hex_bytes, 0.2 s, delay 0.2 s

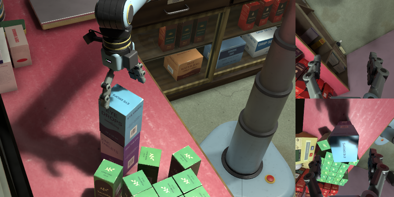R -18 744 715, 10 99 -9, 60 1 80, 104. L 692 784 466, 0 100 0, 99 0 -16, 104. Camera 1047, 5 73 68, 100 -6 0

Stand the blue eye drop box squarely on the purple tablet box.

8057FD776800800800000800800800800800800000
